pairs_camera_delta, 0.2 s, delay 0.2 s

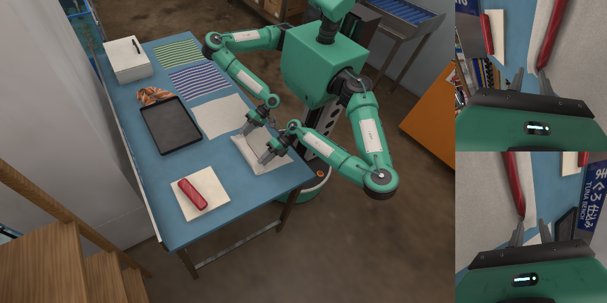R 78 -93 1211, -63 69 35, -61 -16 -77, 32. L 158 46 1110, -65 69 32, 59 20 78, 32. Base. Camera 967, -1 -60 -80

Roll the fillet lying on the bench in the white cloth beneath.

R: position x=+4 y=-6 z=-5 rotation rx=+4.4 ry=+7.0 rz=-4.8 grip=+6 | L: position x=+7 y=-8 z=-5 rotation rx=+5.6 ry=+7.8 rz=-5.8 grip=+3 | base forward=+0 left=+0 turn_left=+0.0
